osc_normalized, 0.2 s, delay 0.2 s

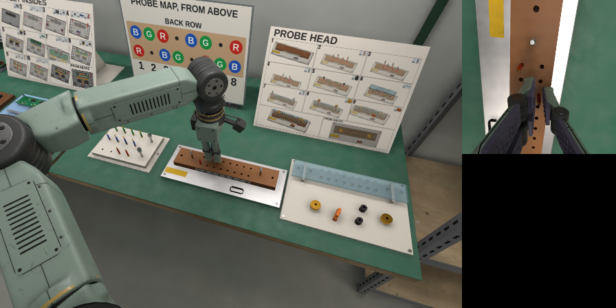R 706 66 55, 0 0 -100, 100 9 0, 9. Base. Camera 280 -122 621, 60 20 -77, 30 -95 -1

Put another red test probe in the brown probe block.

[-0.001, 0.000, 0.069, 0.000, 0.000, 0.000, 0.68, 0.000, 0.000, 0.000]
